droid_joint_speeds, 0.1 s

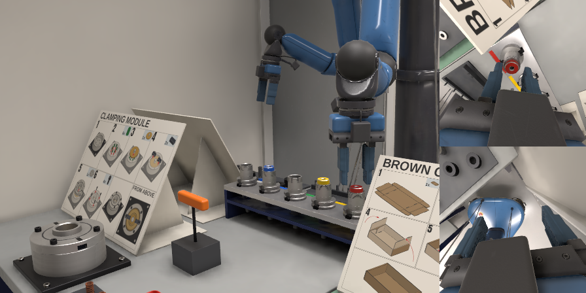R joints -8 -16 136 0 -109 -3, 347 -175 234, 18 3 -98, 20 -98 1, 94. L joints 64 15 89 0 -104 21, 276 617 166, 0 0 -100, 100 -8 0, 35. Torso joints 784. Base. Camera 557 1497 427, -2 -98 -21, -100 3 -5

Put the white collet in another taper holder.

[0.00, 0.00, -0.01, 0.00, 0.00, 0.00, 0.00, -0.40, -0.21, 0.47, -0.11, -0.31, 0.28, 0.63, 0.000, 0.000, 0.000, 0.00]
